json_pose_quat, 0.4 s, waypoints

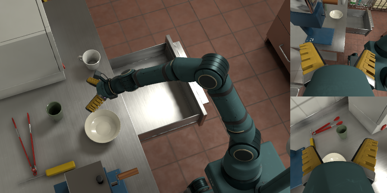R 555 -572 374, 84 -21 -51, -30 -95 -10, 87. L 449 50 481, 8 -85 -52, -99 -3 -10, 87. Camera 607 106 1747, -17 -39 -90, -94 35 3
{"right": {"position": [0.555, -0.572, 0.374], "rotation": [0.031, 0.853, -0.159, 0.496], "gripper": 0.087}, "left": {"position": [0.449, 0.050, 0.481], "rotation": [0.307, 0.611, -0.623, 0.380], "gripper": 0.087}}

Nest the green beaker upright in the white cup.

{"right": {"position": [0.645, -0.584, 0.303], "rotation": [0.113, 0.874, -0.241, 0.407]}, "left": {"rotation": [0.308, 0.610, -0.623, 0.380]}}
